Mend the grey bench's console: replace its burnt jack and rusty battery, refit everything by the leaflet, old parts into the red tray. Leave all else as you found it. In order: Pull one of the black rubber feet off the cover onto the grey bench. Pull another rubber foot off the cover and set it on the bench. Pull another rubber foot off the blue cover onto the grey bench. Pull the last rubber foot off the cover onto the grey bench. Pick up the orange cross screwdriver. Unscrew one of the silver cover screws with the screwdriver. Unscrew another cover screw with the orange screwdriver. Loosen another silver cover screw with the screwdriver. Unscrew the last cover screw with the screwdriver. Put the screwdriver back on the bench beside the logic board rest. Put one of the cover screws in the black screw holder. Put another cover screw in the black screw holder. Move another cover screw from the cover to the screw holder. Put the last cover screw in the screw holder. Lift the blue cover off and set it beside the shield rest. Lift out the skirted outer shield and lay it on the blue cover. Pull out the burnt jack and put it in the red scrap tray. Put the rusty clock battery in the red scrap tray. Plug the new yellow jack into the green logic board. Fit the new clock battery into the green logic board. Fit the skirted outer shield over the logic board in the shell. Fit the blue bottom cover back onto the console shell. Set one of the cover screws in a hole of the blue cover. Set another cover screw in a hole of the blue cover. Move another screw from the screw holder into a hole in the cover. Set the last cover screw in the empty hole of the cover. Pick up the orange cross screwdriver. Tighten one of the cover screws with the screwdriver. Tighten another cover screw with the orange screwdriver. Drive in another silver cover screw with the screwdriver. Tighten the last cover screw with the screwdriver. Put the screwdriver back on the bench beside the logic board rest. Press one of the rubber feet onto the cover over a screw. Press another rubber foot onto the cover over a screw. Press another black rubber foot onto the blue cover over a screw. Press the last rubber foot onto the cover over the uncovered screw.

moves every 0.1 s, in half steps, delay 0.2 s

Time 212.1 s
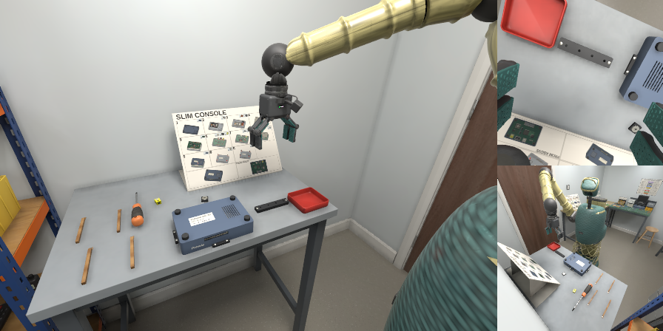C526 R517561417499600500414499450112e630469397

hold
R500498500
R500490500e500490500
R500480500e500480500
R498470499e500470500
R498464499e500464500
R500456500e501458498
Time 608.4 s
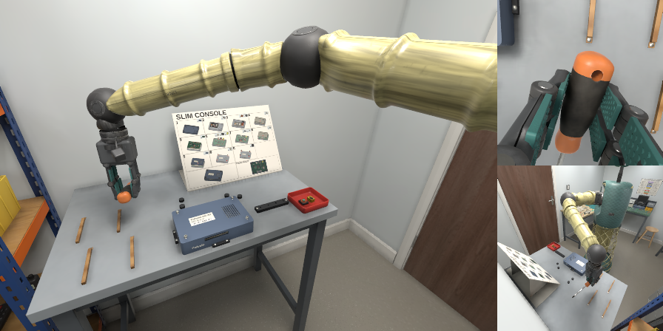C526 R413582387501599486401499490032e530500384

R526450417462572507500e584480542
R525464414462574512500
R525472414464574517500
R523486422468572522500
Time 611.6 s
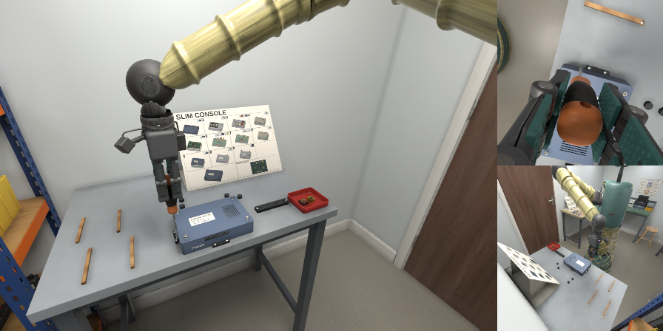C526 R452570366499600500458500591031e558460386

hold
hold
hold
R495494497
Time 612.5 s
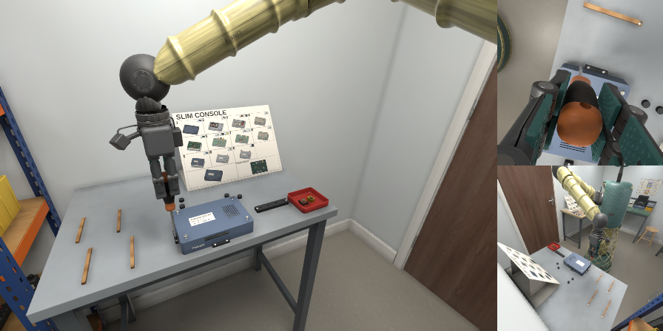C526 R450565366500600500457500590031e559457384

R503484499498408499500
R505494498498398499500
R508496498498394499500
R509496496498394499500
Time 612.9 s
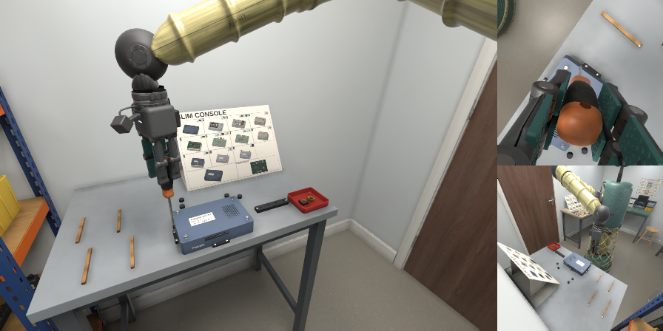C526 R451558366500600500417500555031e562462388

R508496498500394500500
R510500498501392498500
R510502498501392498500
R508502498498394499500
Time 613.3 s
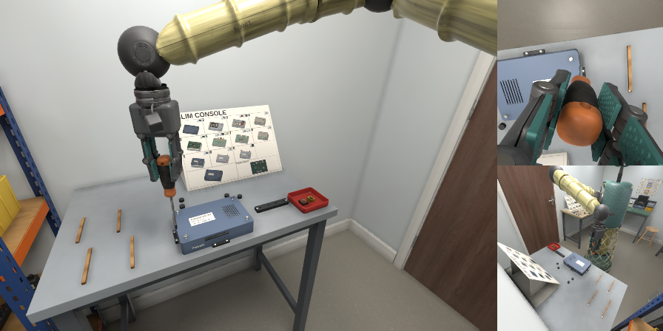C526 R453557365500600500402500479031e565468392

R508504498498394499500
R505506498500394500500
R504506497500400500500
R501502498501438498500
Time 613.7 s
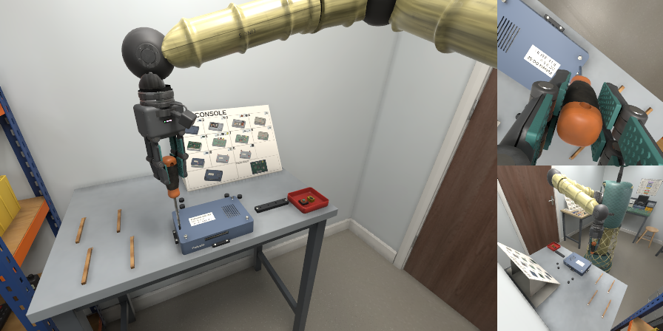C526 R455558365500600500446501416031e567473394

R501500498500478500500
R501500498500496500500
hold
hold
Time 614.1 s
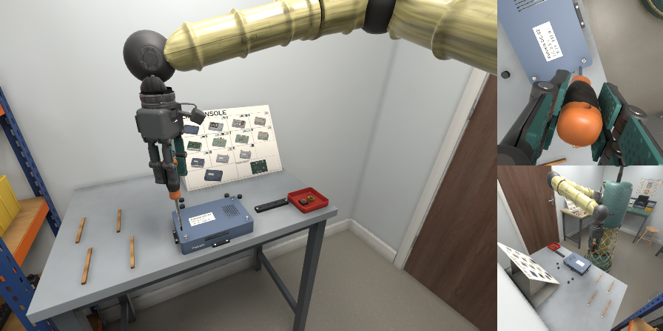C526 R455559365500600501481501402031e568475395

R509502496
R518504491499500502500
R515504492
R506506497500496500500
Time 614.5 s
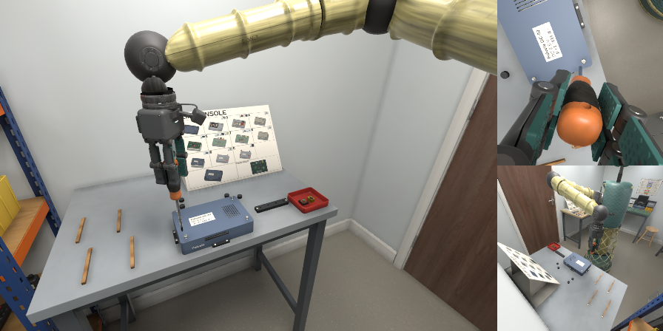C526 R457560365500600501482501402031e570475396

R500512500499476497500
R498518499498464499500
R500512500500510500500
R502504501502568501500
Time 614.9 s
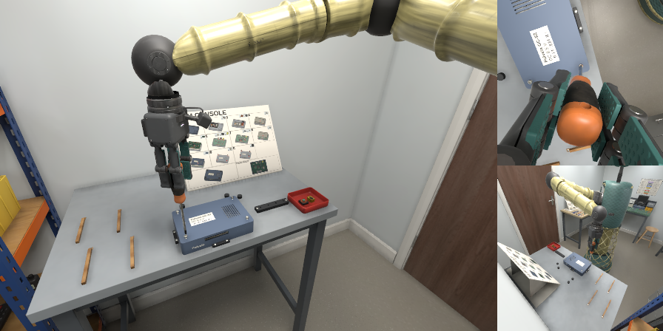C526 R458562364501600500493500400031e570477396

R502504501500598500500
R500504500501604498500
R500504500501606498500
R503504499503606499500
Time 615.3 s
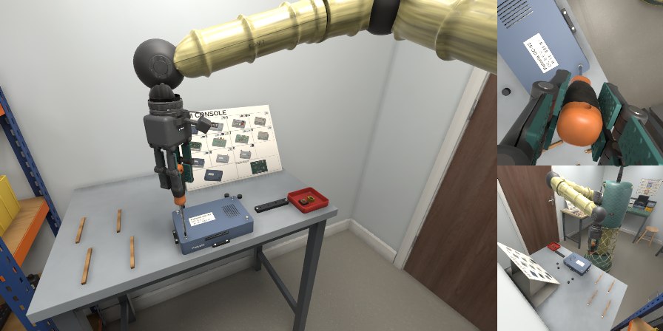C526 R458562364500600500448500415031e570474395

R503504499503606499500
R502504501501606498500
R502504501501606498500
R503504499501606498500
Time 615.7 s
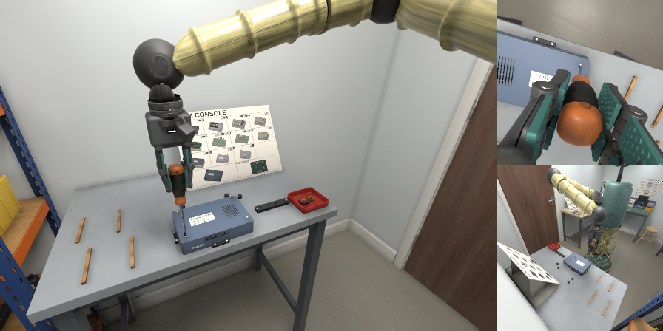C526 R458562364500600500403500476031e569469393

R503504499501606498500
R503504499501606498500
R501504498501608498500
R501504498501610498500
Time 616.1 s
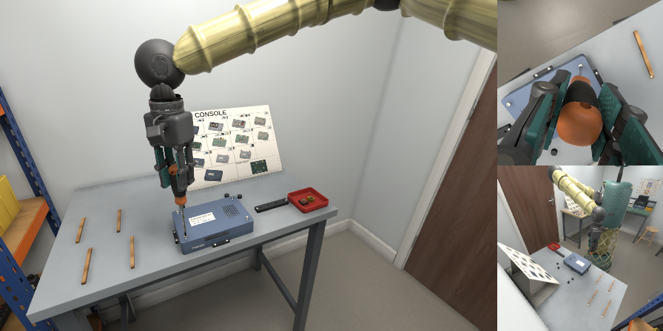C526 R458562364499600499414500550031e568463390

R501504498501610498500
R501504498501612498500
R501504498501610498500
R501504498501610498500
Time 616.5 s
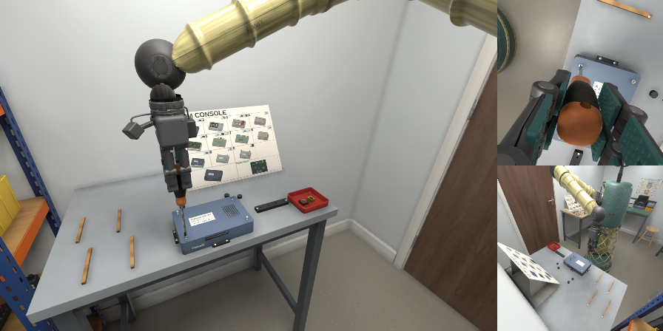C526 R458562364499600499477500597031e566455386

R501502498501610498500
R501502498501610498500
R500502500501610498500
R498502499501612498500
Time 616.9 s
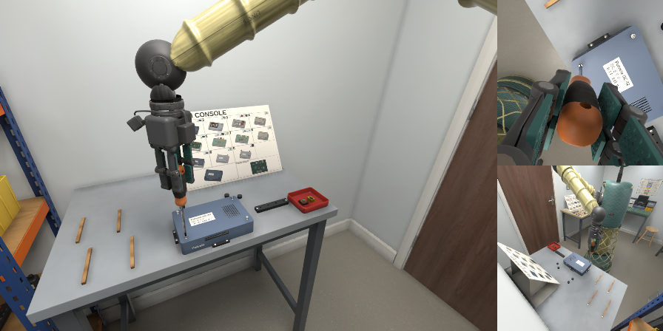C526 R458562364499600499555501584031e563447380

R498502499501614498500
R498502499501618498500e461446441
R500502500501620498500
R500502500502618496500
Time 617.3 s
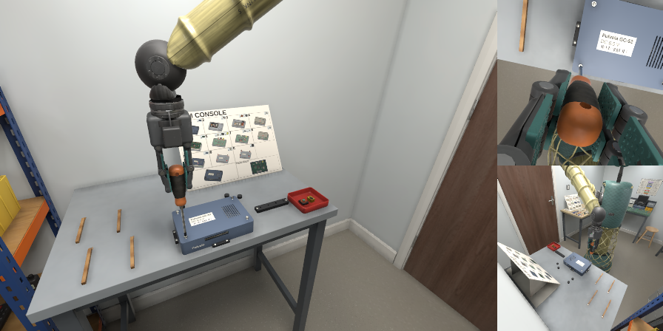C526 R458562364499600499597501526031e559440374

R500502500504588497500
R500502500502540496500
hold
R502502501501500498500
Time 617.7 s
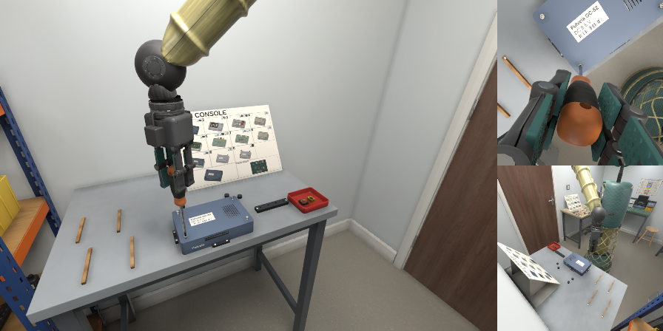C526 R458563363499600500584501445031e552430361

R502502501
hold
R500498500501486498500
R501492498501464498500
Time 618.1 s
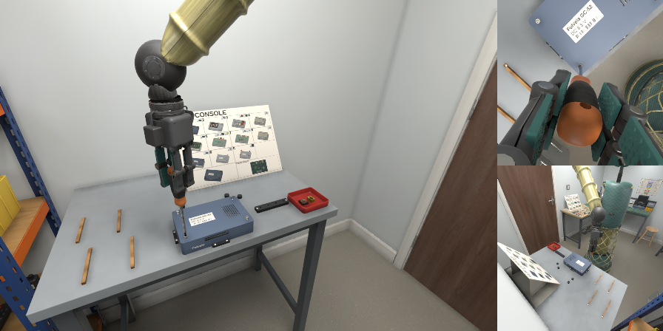C526 R458563364499600500583501444031e552430361

R503488499501434498500
R504492497501402498500
R501498498500386500500
R500502500498384499500
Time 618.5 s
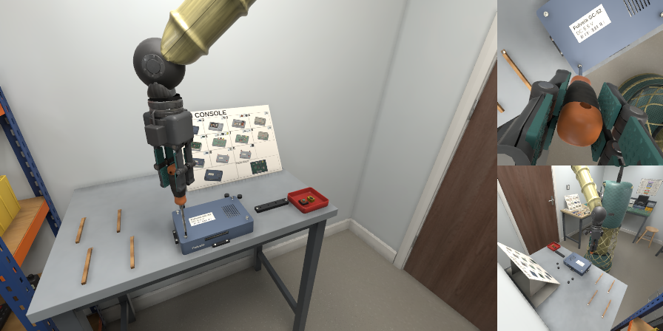C526 R458561364500600500597500477031e556434368

R500500500498388499500e527548548
R502498501498390499500
R500498500500390500500
R500500500499390502500
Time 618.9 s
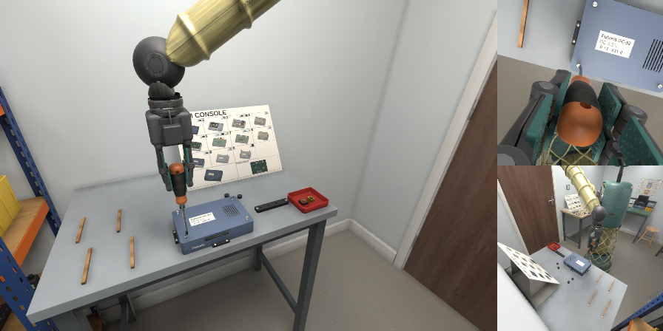C526 R459561364500600500581500558031e562445378

R500500500498390499500
R502500501498390499500
R500500500498392499500
R499500502500394500500
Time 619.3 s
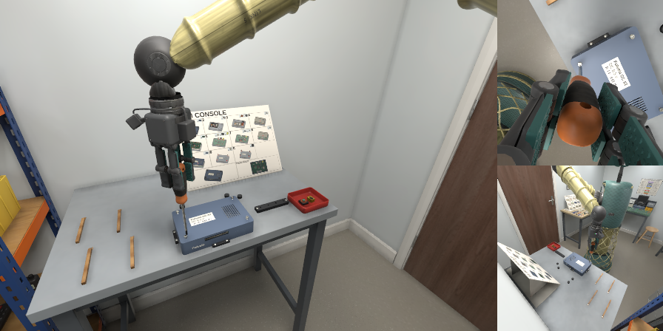C526 R459561364500600500523500597031e565452384

R497500501500394500500
R498500499500396500500
R498500499498396499500
R498498499498396499500
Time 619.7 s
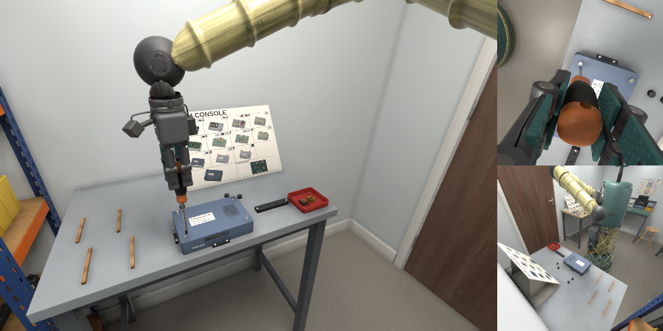C526 R459561364500600500438500578031e568462390

R498500499500394500500
R498500499500394500500
R496500498500396500500
R498498499500396500500
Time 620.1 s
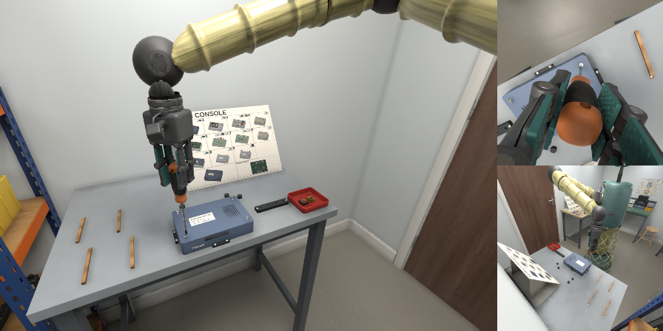C526 R458561364500600500401500512031e569468393

R499500497500396500500
R499502497500396500500
R499504497500396500500
R497510496498396499500
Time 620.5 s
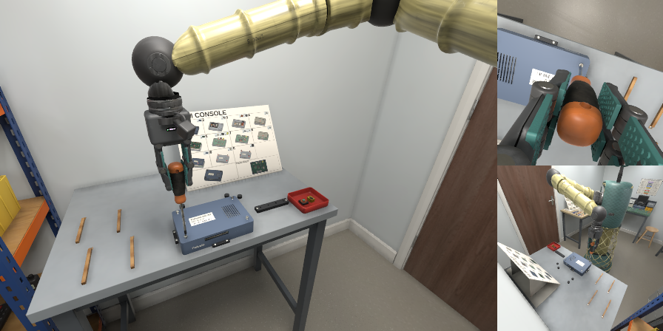C526 R458561364500600501421500439031e570473395

R499512497500416500500
R500510500500490500500
R500508500500564500500
R499508502500598500500
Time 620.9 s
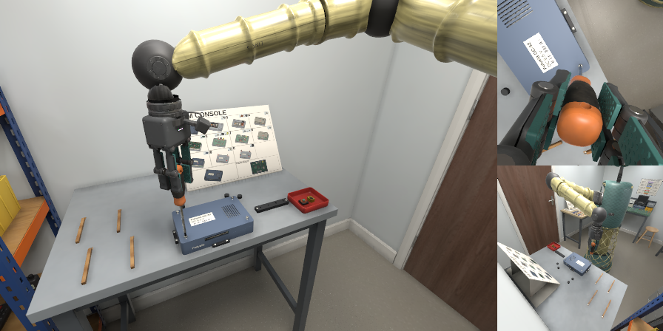C526 R458562364500600500473500404031e570477396

R499508502500606500500
R502508501502608501500
R502508501502608501500
R502508501500606500500
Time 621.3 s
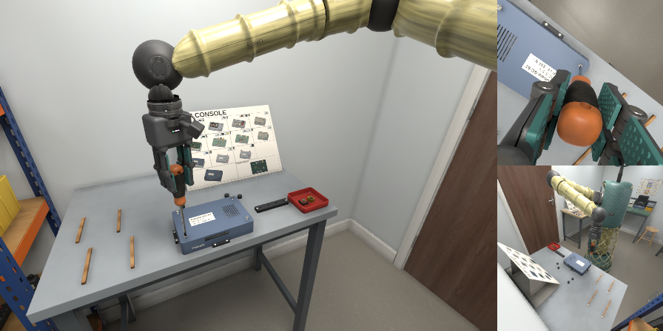C526 R458562364500600500417500444031e569472394

R502508501501606498500
R502508501501608498500
R502508501503608499500
R503508499503606499500
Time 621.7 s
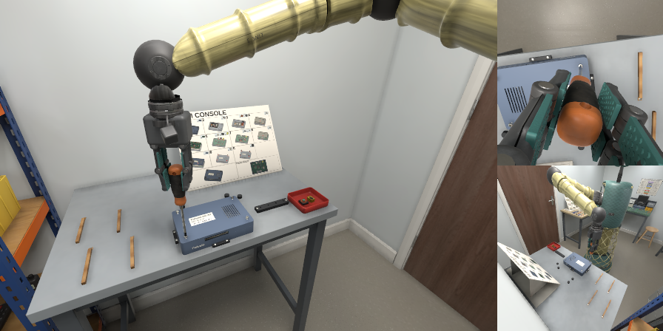C526 R458562364500600500402500518031e568467392

R504508500501606498500
R504508502501606498500
R503508499501608498500
R503508499501612498500
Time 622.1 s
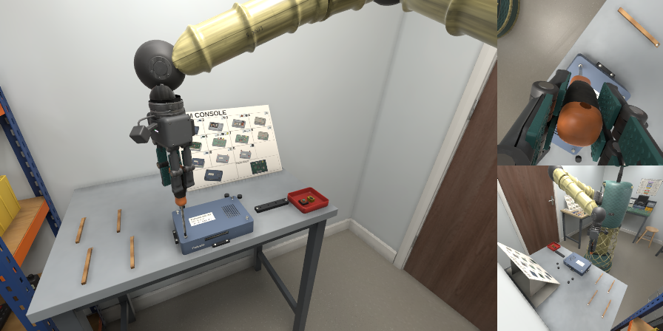C526 R458563364499600499442500582031e567461389

R501508498502612496500
R501508498501612498500
R502508496501612498500
R501508498501612498500
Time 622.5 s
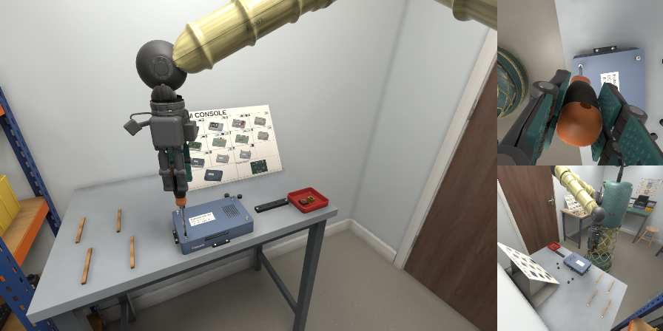C526 R458563364499600499519501598031e565453384

R501508498501614498500
R501508498501616498500
R501508498501618498500
R500508500501618498500
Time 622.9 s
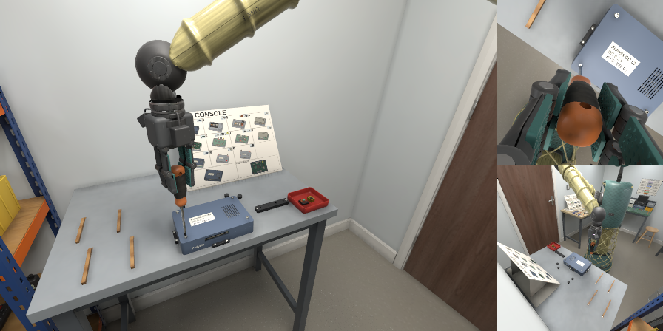C526 R458563364499600500585501553031e561444377

R500508500499618497500
R499508502501616498500e458452439
R500508500501586498500e464462449
R500508500502542496500
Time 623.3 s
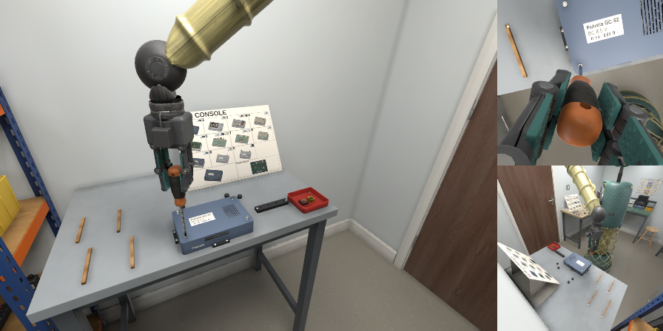C526 R458563363499600499598501480031e557437370

hold
R503508504501504498500
hold
R504508502
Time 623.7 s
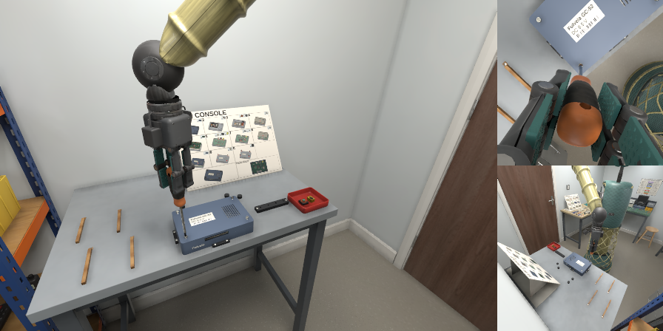C526 R458563363499600500584501445031e553431363

R502502501501488498500
R502492501501468498500
R504490502500438500500
R503492499500408500500
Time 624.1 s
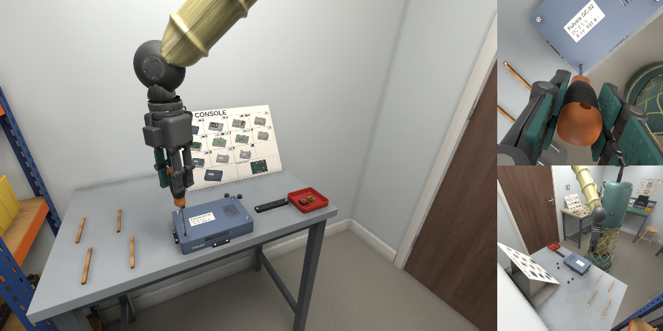C526 R458563363499600500587501451031e554433365

R503498499498392499500
R500500500498388499500
R500500500498386499500
R503498499500388500500
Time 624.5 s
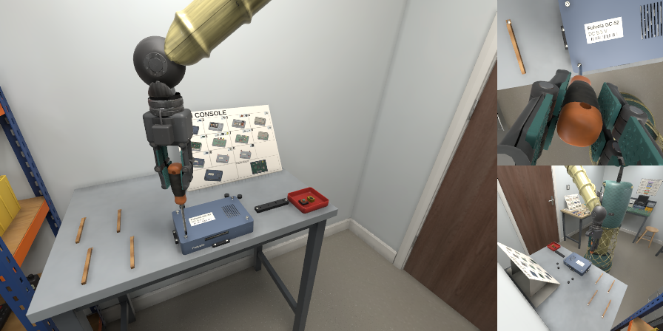C526 R458561363500600499598500518031e560442376

R502498501500390500500
R500500500500390500500
R500502500498390499500
R500500500498392499500
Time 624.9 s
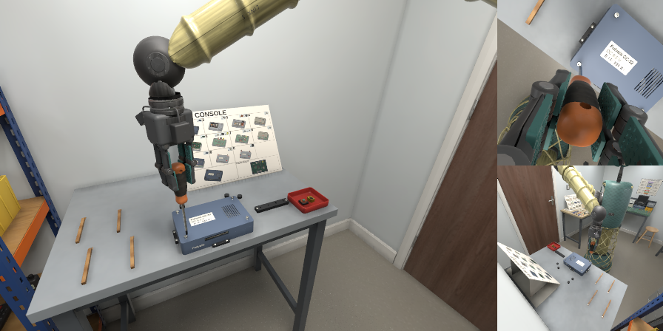C526 R459561364500600500553500585031e565452384

R500500500500392500500
R498500499500392500500
R497500501498392499500
R499500502498394499500
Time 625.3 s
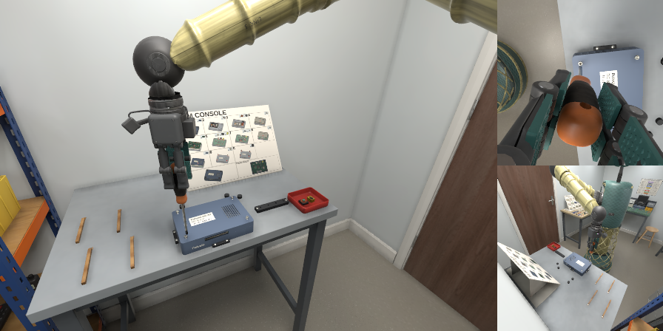C526 R459561364500600500475500597031e567460389

R500500500500396500500
R498500499500396500500
R498498499500394500500
R498500499498396499500
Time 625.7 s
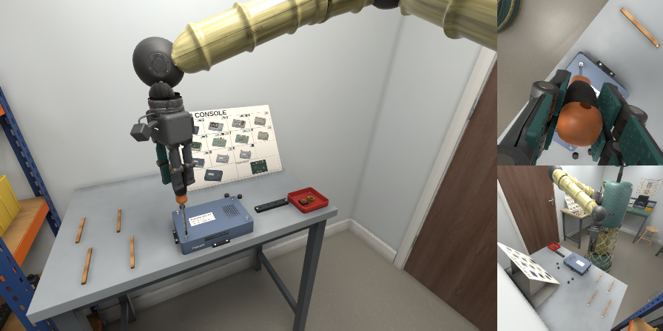C526 R459561364500600501414500551031e569466392

R498500499500396500500
R498500499500396500500
R499500497500396500500
R497500496500396500500
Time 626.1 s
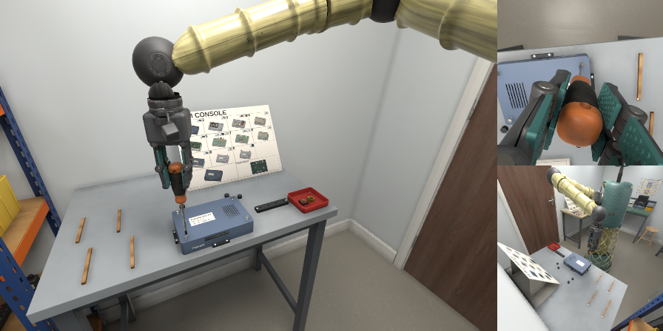C526 R458561365500600501403500475031e570472394

R499504497501396498500
R499508497500396500500
R499514497498410499500
R499514497498482499500
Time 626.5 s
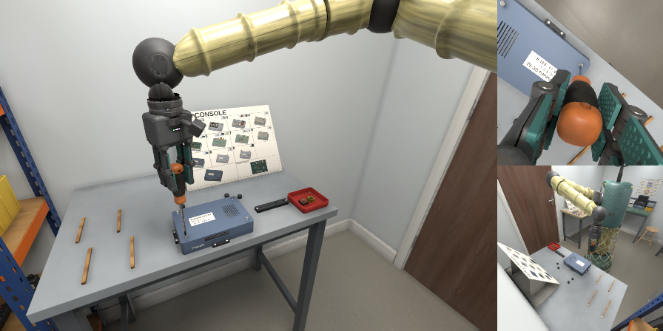C526 R458562364500600501448501414031e570476396

R500514500498558499500
R500514500497598501500
R502514501499606502500
R502514501500606500500
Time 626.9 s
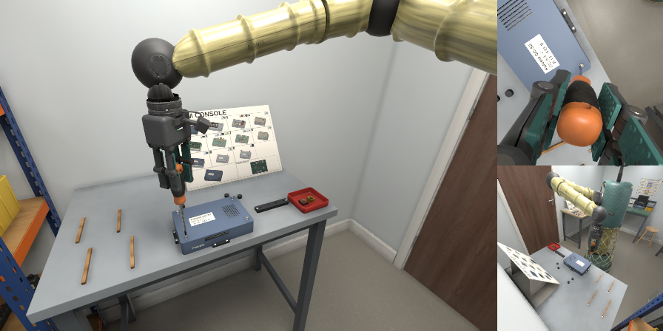C526 R458562364500600501446501416031e570475395

R500514500500606500500
R502514501500608500500
R502514501499608502500
R502514501499606502500e497488494
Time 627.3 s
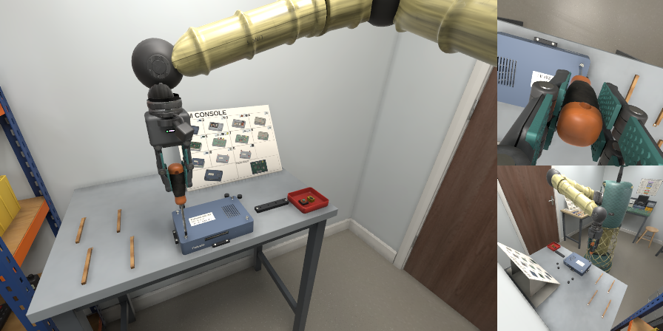C526 R458562364501600501403501477031e568470393

R502514501502606501500e495486493
R500514500502608501500e494480490
R500514500502608501500e491474486
R502514501502606501500
